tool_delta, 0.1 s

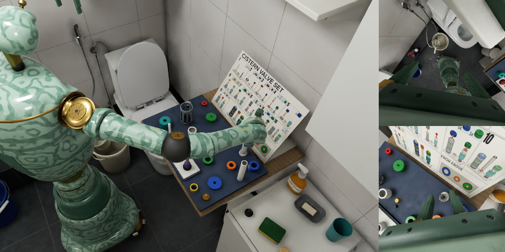R 242 984 701, 8 88 46, 98 0 -18, 37. L -528 723 1227, 0 100 0, 87 0 -50, 110. Base. Camera 1115, 1 79 61, 100 -1 0

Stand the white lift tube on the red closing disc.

R497500506 L500500500 B500500500
